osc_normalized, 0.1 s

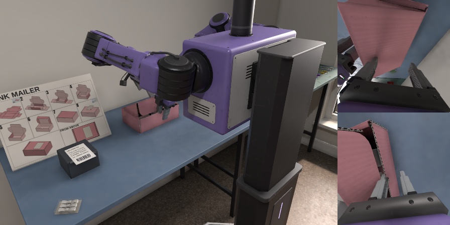R 462 -13 67, 30 0 -95, -95 1 -30, 36. L 581 -9 156, 8 -42 -90, 99 -2 10, 85. Base. Camera -419 670 650, 69 -56 -46, -65 -76 -3

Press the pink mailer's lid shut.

[0.003, -0.003, -0.004, -0.005, -0.176, -0.002, 0.24, -0.011, 0.002, -0.020, 0.000, 0.000, 0.000, -0.81, 0.000, 0.000, 0.000]
